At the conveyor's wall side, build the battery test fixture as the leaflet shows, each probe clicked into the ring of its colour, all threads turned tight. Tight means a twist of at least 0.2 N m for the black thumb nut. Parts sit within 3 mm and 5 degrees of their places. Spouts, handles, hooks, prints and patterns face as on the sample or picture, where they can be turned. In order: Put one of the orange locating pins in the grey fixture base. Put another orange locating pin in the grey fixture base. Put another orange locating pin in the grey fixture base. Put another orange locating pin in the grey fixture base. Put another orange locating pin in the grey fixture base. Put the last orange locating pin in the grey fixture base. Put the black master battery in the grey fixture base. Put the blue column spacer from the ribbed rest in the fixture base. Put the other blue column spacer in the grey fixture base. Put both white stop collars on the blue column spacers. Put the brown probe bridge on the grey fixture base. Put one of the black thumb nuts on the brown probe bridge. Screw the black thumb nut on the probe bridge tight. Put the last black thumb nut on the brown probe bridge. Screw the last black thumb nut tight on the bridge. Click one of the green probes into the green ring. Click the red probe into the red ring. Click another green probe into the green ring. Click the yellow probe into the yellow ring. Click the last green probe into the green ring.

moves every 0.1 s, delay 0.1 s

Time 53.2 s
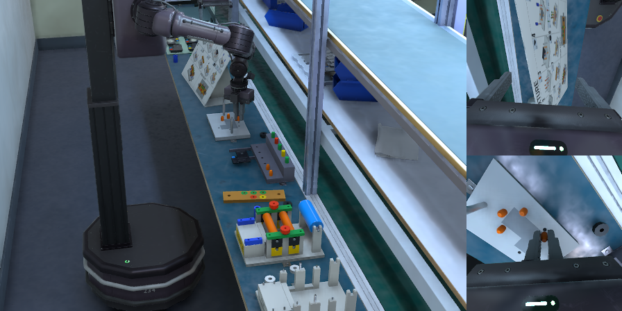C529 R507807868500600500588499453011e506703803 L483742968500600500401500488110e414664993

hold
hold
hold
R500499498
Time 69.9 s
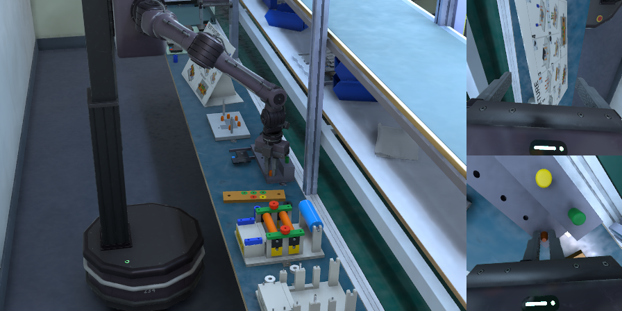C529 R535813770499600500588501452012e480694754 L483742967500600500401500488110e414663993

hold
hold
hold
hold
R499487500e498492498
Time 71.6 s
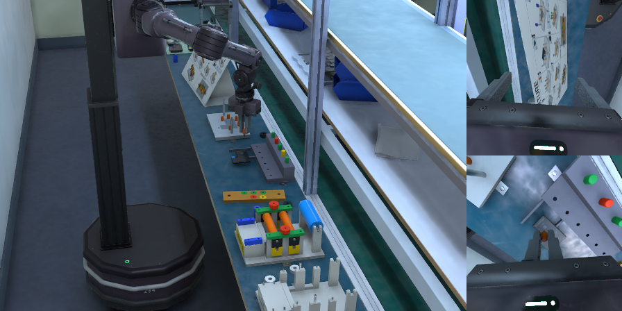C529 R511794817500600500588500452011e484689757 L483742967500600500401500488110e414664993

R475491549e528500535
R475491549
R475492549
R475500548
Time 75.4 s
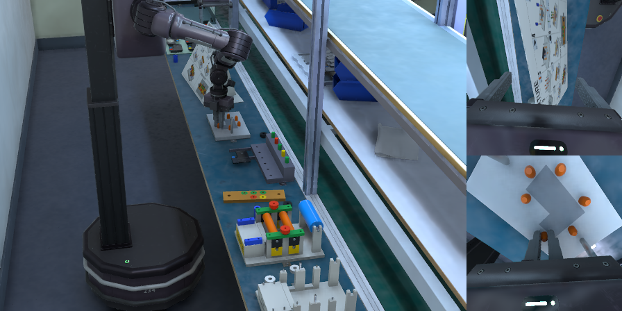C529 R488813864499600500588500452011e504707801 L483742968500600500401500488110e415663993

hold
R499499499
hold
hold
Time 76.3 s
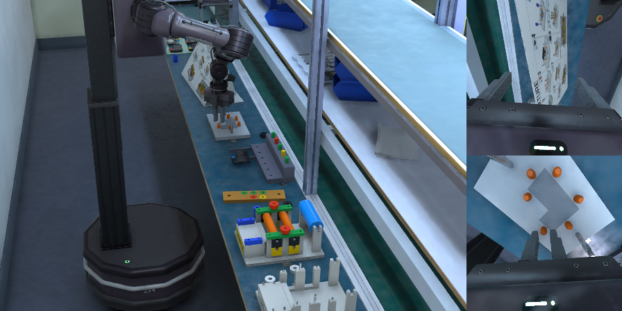C529 R488805863500600500588500452019e505704800 L483742968500600500401500488110e414663993

R507469475500492500540
R512483462500486500540
R515497453500483500540
R516506449500483500530
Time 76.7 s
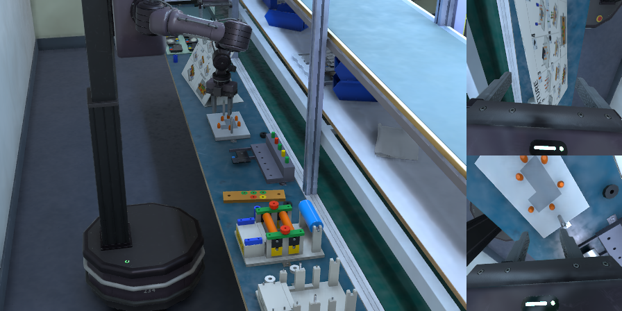C529 R492794851500600500594500465059e504694788 L482742968500600500401500488110e414663993

R517510449500483500500e479491458
R516512449500483500500
R516512450500483500500
R516513450500483500500
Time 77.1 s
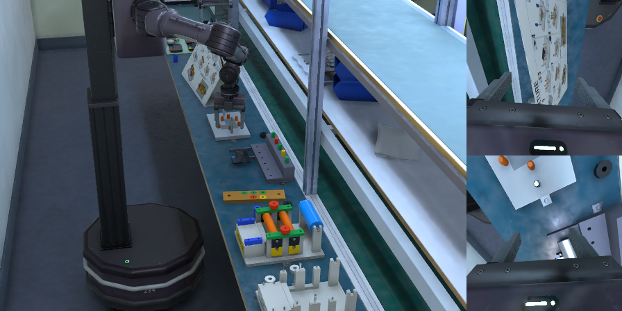C529 R499799829499600500600501490082e494691768 L483742967500600500401500488110e414664993

R517514450500483499500e473502472
R516515452499483499500e476506478
R511517463499487500500e485505486
R507517478500493500500e493506494
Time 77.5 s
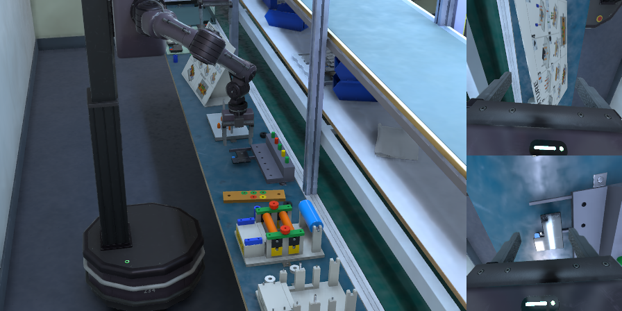C529 R507805808500600500599500515082e482691755 L483742967500600500401500488110e414664993

R503511490500497499500
hold
hold
R499499501500500500500
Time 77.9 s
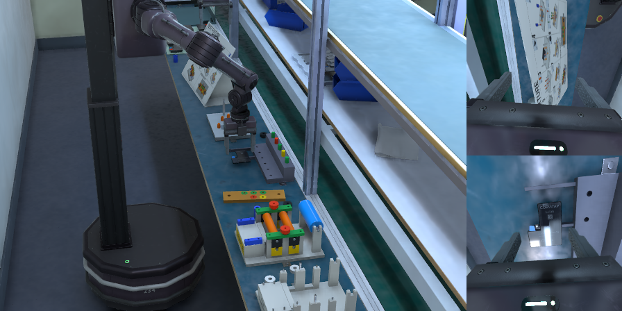C529 R508809804500600500598500520082e479693753 L483742967500600500401500488110e414663993

R499499500
R499500500
R499505501
R499511502500499500500
R499511502
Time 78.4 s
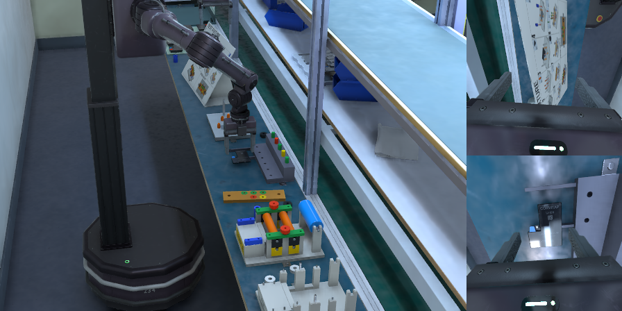C529 R508810804500600500598500519082e480694753 L483742967500600500401500488110e414663993

R499509501
R499506500
R499504500
R499502500
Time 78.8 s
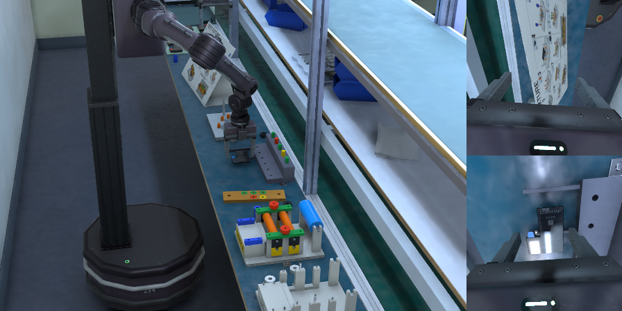C529 R508815805500600500598500520082e482695755 L483742967500600500401500488110e414663993

hold
hold
R499499499500500500497
hold
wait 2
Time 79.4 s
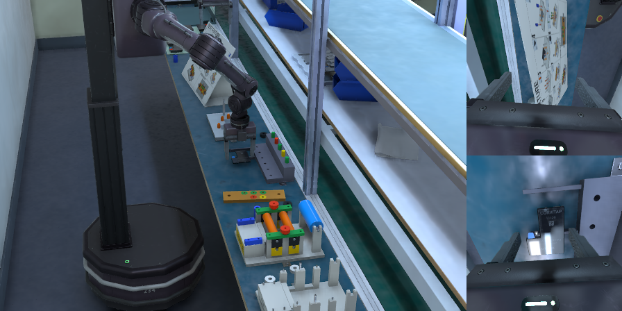C529 R508815805500600500598500520082e482696755 L483742967500600500401500488110e414663993

hold
R500500500500500500497
hold
R499499500500500500497
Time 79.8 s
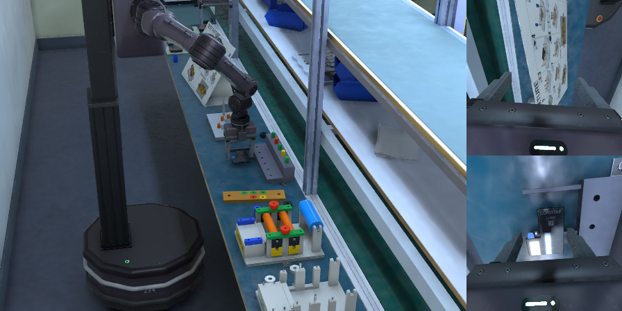C529 R508815805500600500598500520076e482696755 L483742967500600500401500488110e414663993

hold
R499499500500500500497
hold
R500500500500500500497
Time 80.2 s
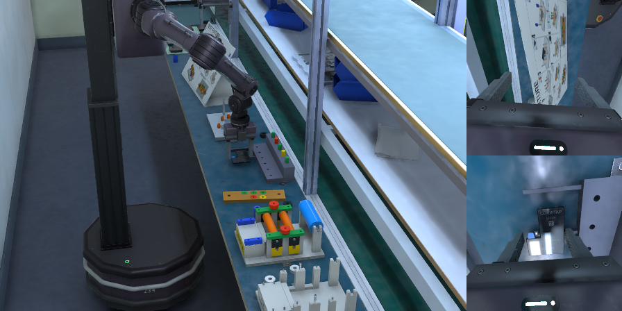C529 R508815805500600500598500520070e482696755 L483742967500600500401500488110e414663993

hold
R499499500500500499497
hold
R499500499500500500500
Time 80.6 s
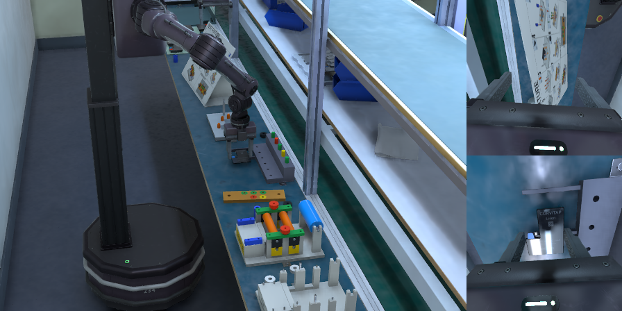C529 R508815805500600500598500520066e482696755 L483742967500600500401500488110e414663993

hold
R499499500
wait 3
R499497500
R499492501
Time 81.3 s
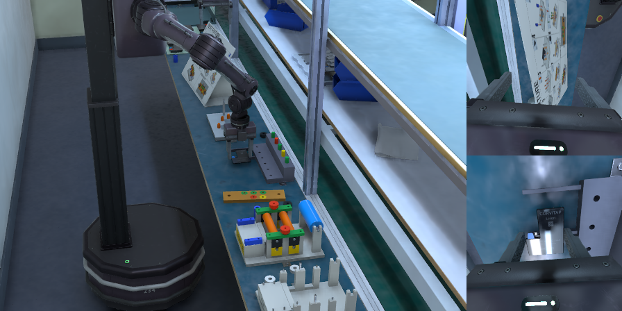C529 R508815805500600500598500520066e482696755 L483742967500600500401500488110e414663993

R498480507
R496469516
R494468529
R492473540e521494519
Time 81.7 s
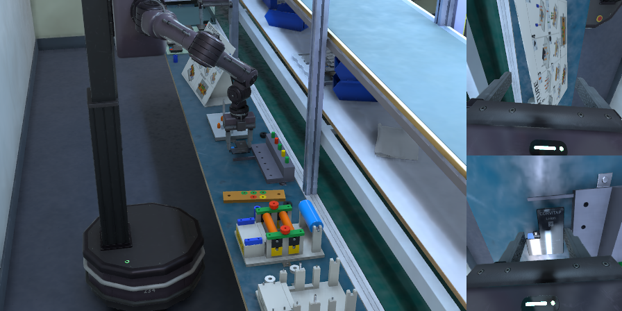C529 R507805810500600500598500520066e481693754 L483742967500600500401500488110e414663993

R492477546e527494525
R492479547e527498530
R491482548e527500534
R489487548e527500538
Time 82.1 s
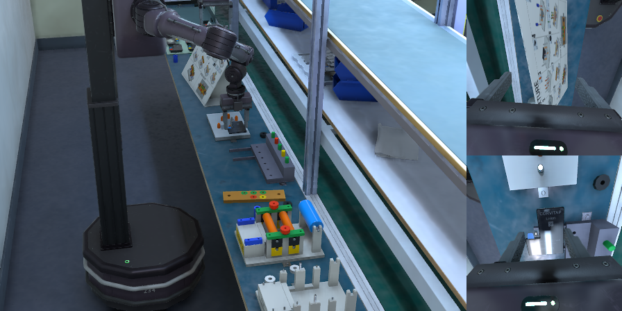C529 R504795830500600500598500520066e491691764 L483742968500600500401500488110e414663993

R489492549e526501543
R490496550
R491500551
R491504550
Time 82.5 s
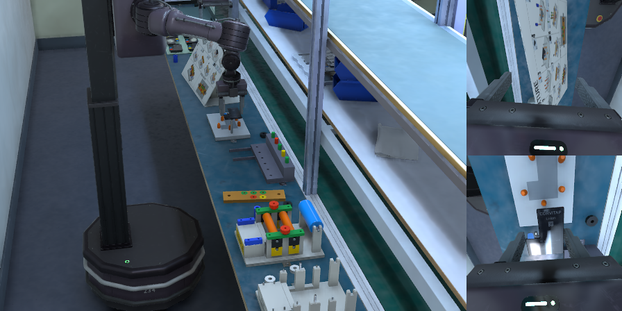C529 R500793852500600499598500520066e502692783 L483742967500600500401500488110e414663993

R491514543
R492525534
R495528520e501515526
R498524508
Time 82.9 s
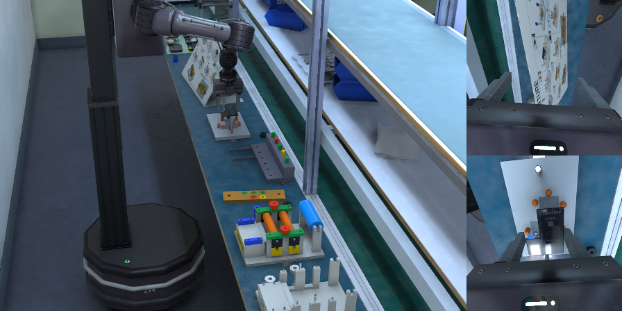C529 R496801870500600499598501520066e506699803 L482742968500600500401500488110e414663993

R500513501
hold
hold
hold
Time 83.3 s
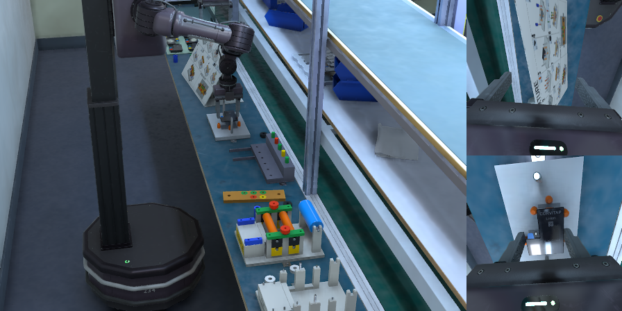C529 R496806871500600500598500520066e506702807 L483742967500600500401500488110e414663993

R500502499
R500505499500501500500
R499509499
R499512499
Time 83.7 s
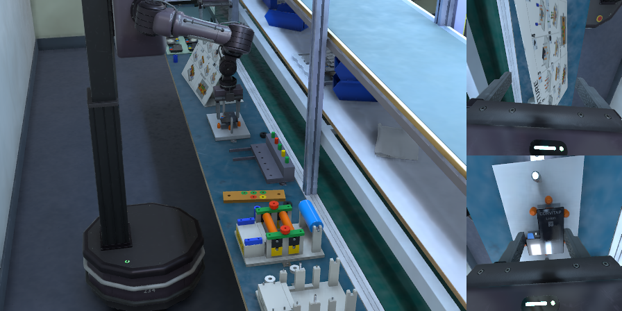C529 R497807871500600500598500520066e506703807 L483742968500600500401500488110e414663993

R499515499
R499515499
R499509499
hold
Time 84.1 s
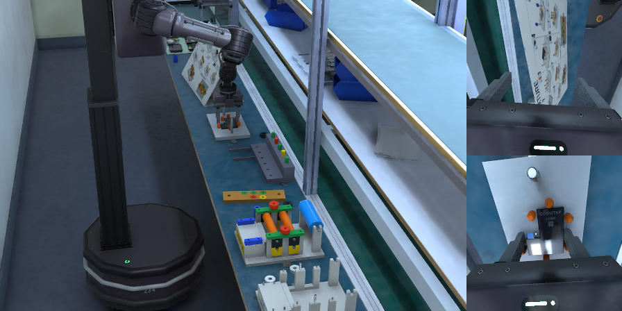C529 R496814871500600499598500520066e505707808 L483742968500600500401500488110e414663993

hold
R499501499501500500507
hold
hold
hold
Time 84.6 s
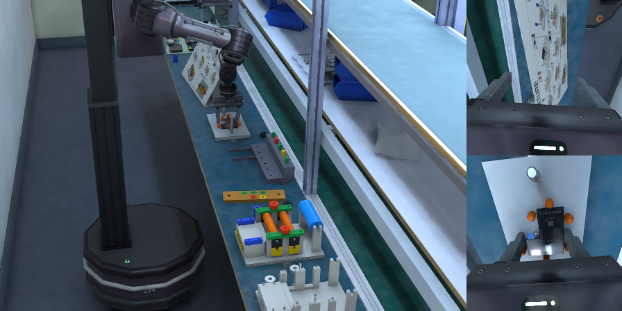C529 R496814871500600500598500520066e505707808 L482742968500600500401500488110e414663993

hold
hold
hold
R499500499500500500500
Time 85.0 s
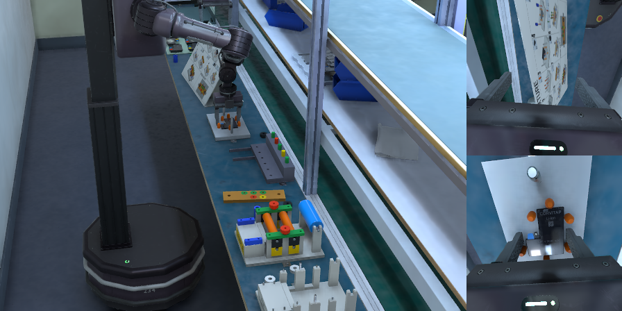C529 R496814871500600500598500520073e505707808 L482742968500600500401500488110e414663993

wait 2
R499483499 L498501488496505499460
R500468496500500500465 L496504477492511499460
R503470480 L493507467488517499460
R505483461e498483463 L489510459484520499500e497518505
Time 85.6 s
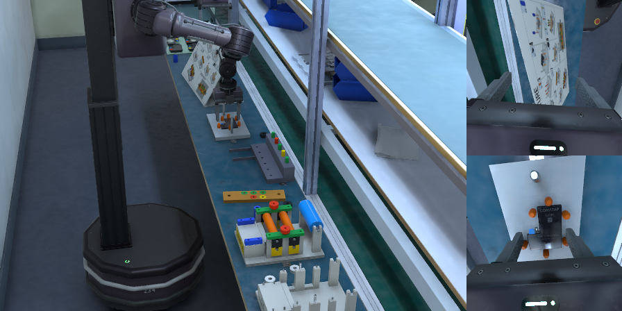C529 R497807871500600500598500520073e506704806 L482743963500600494400500496110e413665993

R507492449e493485454 L480519459482517501500e492527507
R508497446e488488451 L471529466482511504460e488531506
R508499445e484490451 L467538481485499508460e486534505
R507499445e479490452 L467541497488486512471e481532502
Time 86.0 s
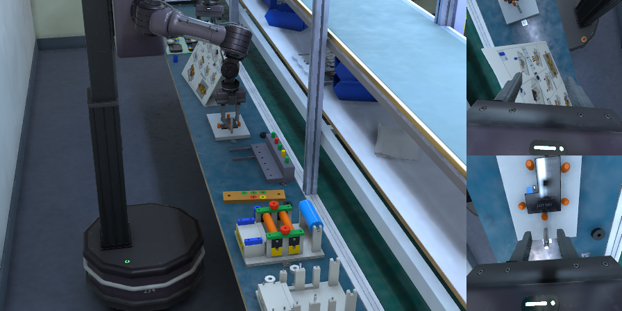C529 R500802851500600500598500519038e503697786 L474752947494595470402501521067e410676996

R507499446e475490454 L471538509491479513500e479525500
R508499445e472491457 L476532515494477513500
R508499444e469491459 L479528520496475512500
R508500445e468492464 L481527525497475511500e478508497
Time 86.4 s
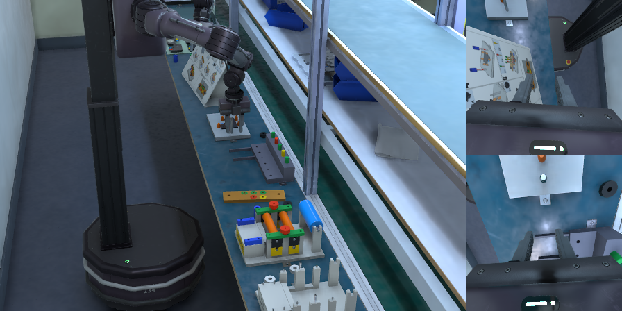C529 R503802827500600500598500520038e492693765 L462769949488588453402483495038e400687996

R508499445e467494468 L479526534499474510500e478503496
R508499445 L478525542501474509500e478498495
R508499446 L477523548503476507500e481497496
R508499446e467501479 L477521553505478506500e485498495
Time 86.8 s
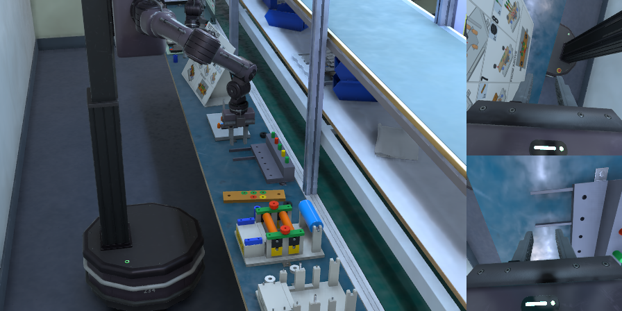C529 R507802803500600500598500520038e476690750 L453780964495585447415469458038e390690994

R508499445 L476518556507481506500e489499497
R508500444 L476516558509483506500e493500497
R509499445 L477515559511485506500e498499500
R508499446 L478515560512486506500e503500502
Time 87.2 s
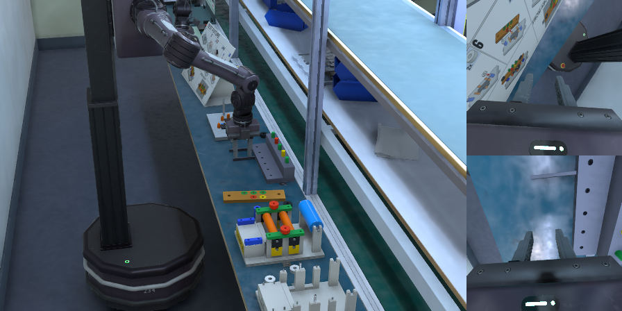C529 R511802779500600500598500520038e462690742 L443789989502589455435467432038e384689992

R507499446 L480513561512486506500e508499504
R508499446 L483511562513486506500e512500504
R508499445 L485511563513486506500e518502505
R508499445 L488511564514485505500
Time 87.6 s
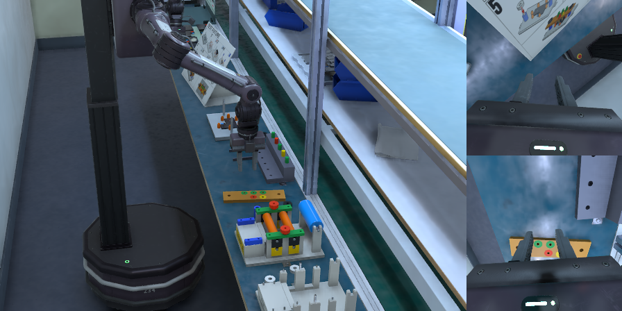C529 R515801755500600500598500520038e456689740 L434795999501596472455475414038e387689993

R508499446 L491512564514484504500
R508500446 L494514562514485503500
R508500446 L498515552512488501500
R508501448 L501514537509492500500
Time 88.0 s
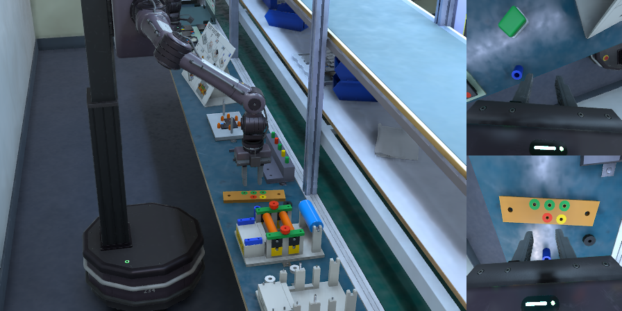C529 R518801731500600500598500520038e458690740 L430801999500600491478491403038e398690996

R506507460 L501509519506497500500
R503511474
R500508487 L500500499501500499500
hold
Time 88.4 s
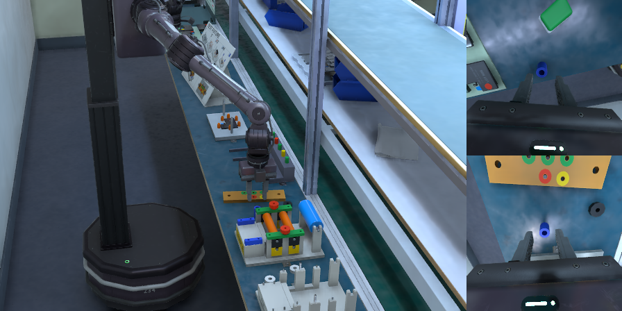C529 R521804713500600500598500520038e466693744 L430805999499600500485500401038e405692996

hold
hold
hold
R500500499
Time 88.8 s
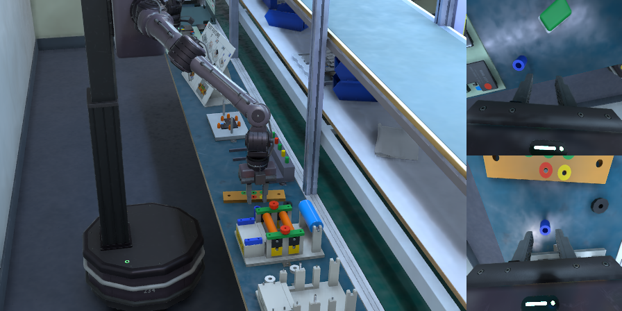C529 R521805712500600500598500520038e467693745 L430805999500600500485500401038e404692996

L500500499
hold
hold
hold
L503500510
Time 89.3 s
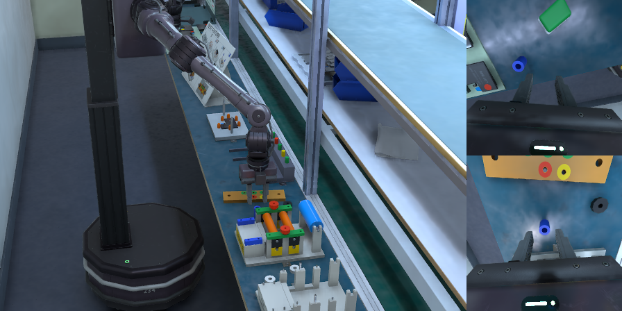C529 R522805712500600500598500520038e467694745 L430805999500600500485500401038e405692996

L507500520
L510501527
L511503528
L508514517e532545486
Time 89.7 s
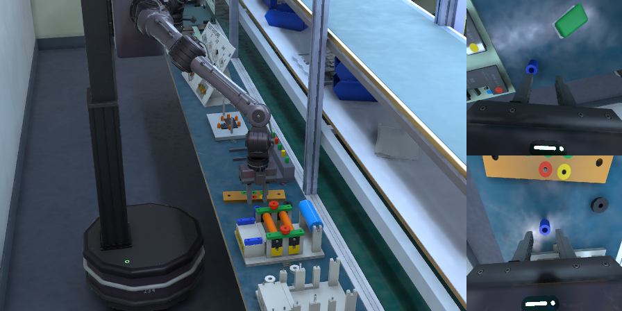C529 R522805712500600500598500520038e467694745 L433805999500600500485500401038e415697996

L502523505500500500462e516541486
R498499500 L498518500e504523492
L498507500e501508497
Le501504498
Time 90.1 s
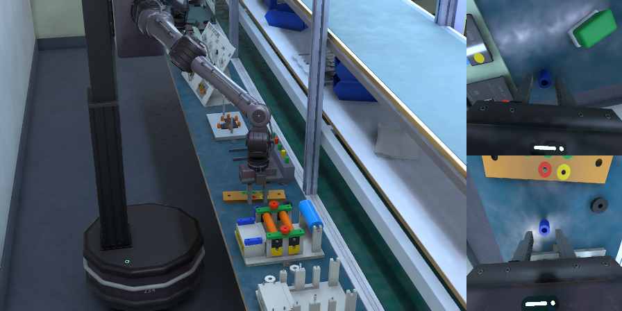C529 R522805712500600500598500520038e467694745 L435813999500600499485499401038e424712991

hold
hold
hold
hold
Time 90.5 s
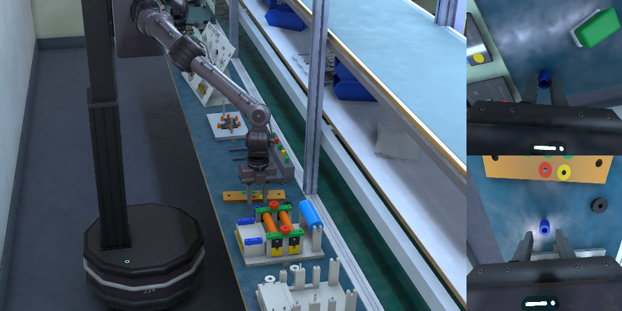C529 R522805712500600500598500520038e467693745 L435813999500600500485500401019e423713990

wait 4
L498499499
hold
hold
hold
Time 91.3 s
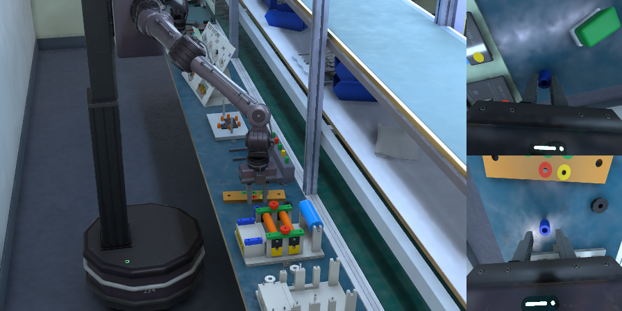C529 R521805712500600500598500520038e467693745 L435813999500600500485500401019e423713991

L500485497
L500471493
L500465481500499500500
L501466468e454459511
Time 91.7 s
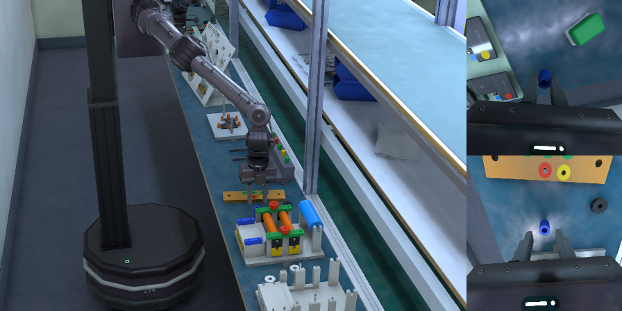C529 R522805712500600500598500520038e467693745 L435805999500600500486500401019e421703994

L504467458
L505469453499501500500
L508473451
L510474451
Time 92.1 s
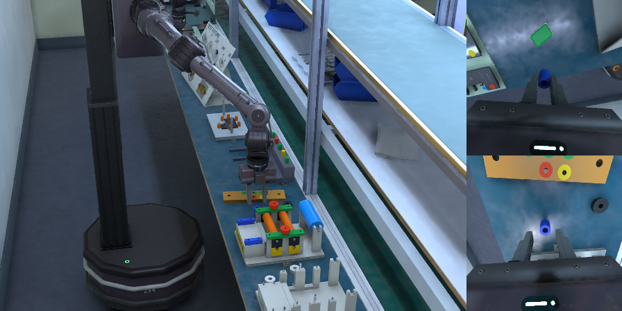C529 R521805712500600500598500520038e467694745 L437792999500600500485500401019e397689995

L513477450
L516481450
L517486449
L518490448
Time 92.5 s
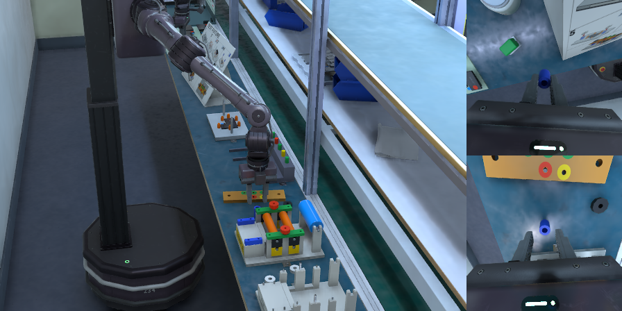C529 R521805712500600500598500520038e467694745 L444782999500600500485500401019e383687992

L518493448e501502500
L519494448e506504501
L519496447e510503504
L518497447e516501506
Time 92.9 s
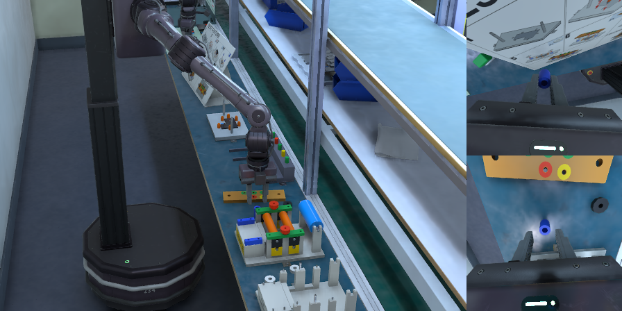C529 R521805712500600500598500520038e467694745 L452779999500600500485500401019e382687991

L518498448e521501507
L518497448
L518497448
L519498448
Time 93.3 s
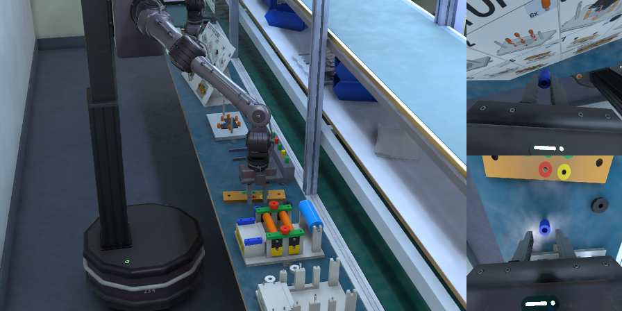C529 R521805712500600500598500520038e467694745 L460778978500600500485500401019e391688994

L519499448
L518499448e552500504
L518499448e557498499
L519499448
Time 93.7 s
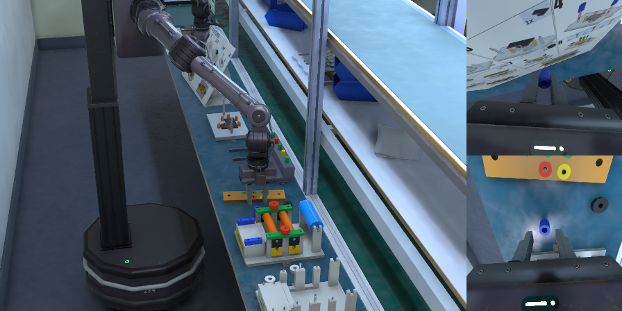C529 R522805712500600500598500520038e467693745 L469777954500600500485500401019e410688997

L518500448e564496488
Re501501501 L518500448e566488480
L518501449e565485472
L518503449e560490468
